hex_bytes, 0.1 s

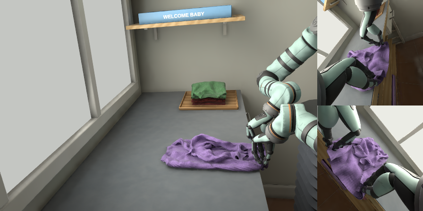R 310 487 922, 0 100 0, -99 0 11, 0, tips 12 26 104, 17 37 104, 6 38 105. L 289 485 795, 0 100 0, 55 0 -83, 0, tips 12 -30 105, 18 -41 105, 4 -41 107. Base. Camera 1290, -3 32 95, 100 9 0

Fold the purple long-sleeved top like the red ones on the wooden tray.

800806803800800800FFF8008008008008008008008008007FB7FC803800800800FFF800800800800800800800800800800800800
